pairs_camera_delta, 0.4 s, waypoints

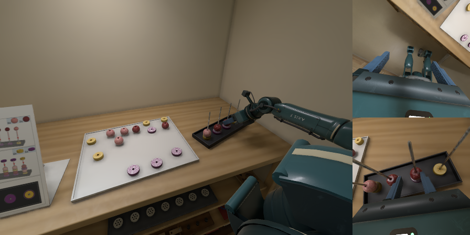R 263 17 723, -38 30 88, 84 -28 46, 47. L -363 83 111, 0 86 51, 75 -34 56, 110. Base. Head -41 31. Camera 451, 0 -86 -51

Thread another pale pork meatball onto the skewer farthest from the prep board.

R: position x=-109 y=-9 z=-125 rotation rx=-0.2 ry=-2.8 rz=-1.4 grip=+6 | L: position x=+0 y=+0 z=+0 | head pan=+0.1 tilt=+0.0
